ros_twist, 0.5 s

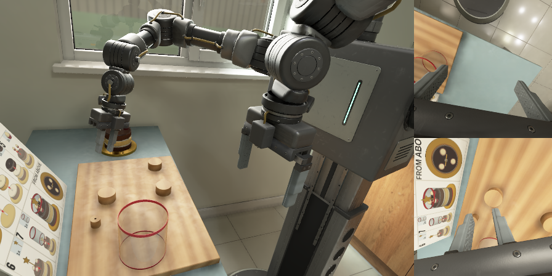R 559 -387 203, 25 8 -96, -89 -37 -26, 30. L 381 99 362, 0 0 -100, 0 100 0, 110. Base. Camera 695 352 615, -52 -74 -43, -84 52 12

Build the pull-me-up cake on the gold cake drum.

right_twist: {linear: {x: -0.033, y: 0.236, z: 0.000}, angular: {x: -0.28, y: -0.29, z: 1.05}}
right_gripper: {position: 0.030}
left_twist: {linear: {x: 0.000, y: 0.000, z: 0.000}, angular: {x: 0.00, y: 0.00, z: 0.00}}
left_gripper: {position: 0.110}
cmd_vel: {linear: {x: 0.000, y: 0.000}, angular: {z: 0.000}}
